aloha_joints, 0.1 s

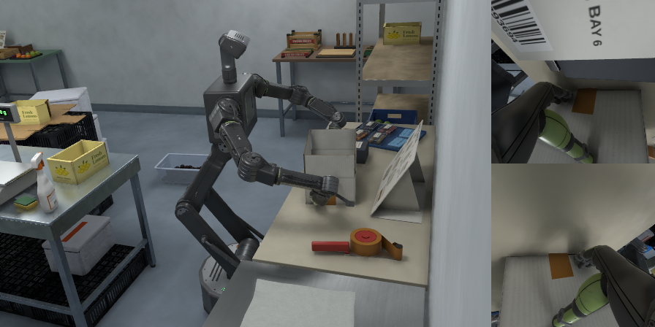R joints 54 56 -69 67 127 -86 117, 464 -264 877, 14 98 -15, -57 -5 -82, 96, tips 15 -12 123, 21 106 124, 2 97 127, -12 107 121, -28 104 102. L joints 60 42 -81 84 124 -62 139, 461 56 877, 15 -98 -14, 58 -3 82, 96, tips 15 14 122, 21 -104 125, 4 -103 125, -12 -107 121, -28 -104 103. Torso joints 437. Base. Camera 603 -2005 1845, -24 87 -42, 97 22 -9
[1.048, 0.735, -1.408, 1.461, 2.159, -1.079, 2.428, 1.00, 0.015, 0.014, 0.122, 0.021, -0.104, 0.125, 0.004, -0.103, 0.125, -0.012, -0.107, 0.121, -0.028, -0.104, 0.103, 0.945, 0.973, -1.196, 1.164, 2.214, -1.502, 2.042, 1.00, 0.015, -0.012, 0.123, 0.021, 0.106, 0.124, 0.002, 0.097, 0.127, -0.012, 0.107, 0.121, -0.028, 0.104, 0.102, 0.437, 0.000, 0.000, 0.000]

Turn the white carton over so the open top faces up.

[1.039, 0.772, -1.394, 1.477, 2.170, -1.088, 2.411, 1.00, 0.015, 0.010, 0.123, 0.021, -0.105, 0.125, 0.004, -0.105, 0.125, -0.012, -0.107, 0.121, -0.028, -0.104, 0.103, 0.935, 0.991, -1.178, 1.141, 2.240, -1.520, 2.021, 1.00, 0.015, -0.012, 0.123, 0.021, 0.106, 0.124, 0.002, 0.097, 0.128, -0.012, 0.107, 0.121, -0.028, 0.104, 0.102, 0.437, 0.000, 0.000, 0.000]
